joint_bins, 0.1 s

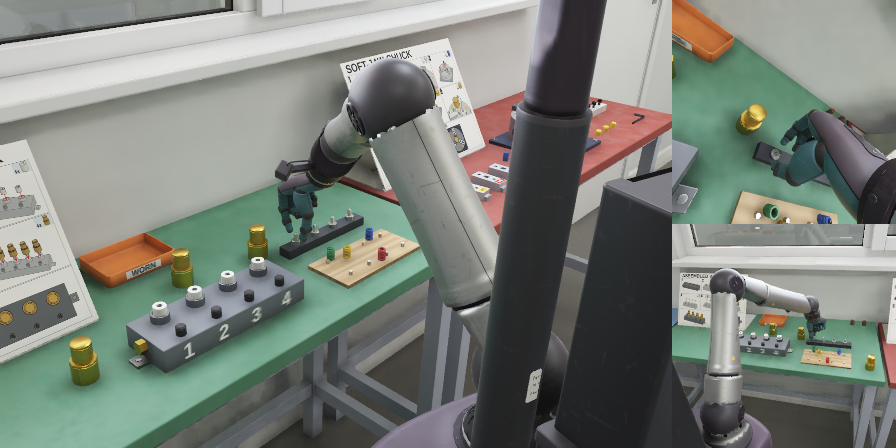R joints -24 35 -40 91 56 35 -52, 644 -6 46, 0 0 -100, 99 14 0, 15, tips 15 26 124, 15 69 126, 7 43 74, -10 40 66, -21 39 59. Torso joints 469. Base. Camera -397 541 644, 77 -47 -44, -51 -86 2

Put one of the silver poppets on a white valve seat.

129 129 130 129 130 126 126 41 128 128 128 128 128 128 128 128 128 128 128 128 128 128 128 128 128 128 128
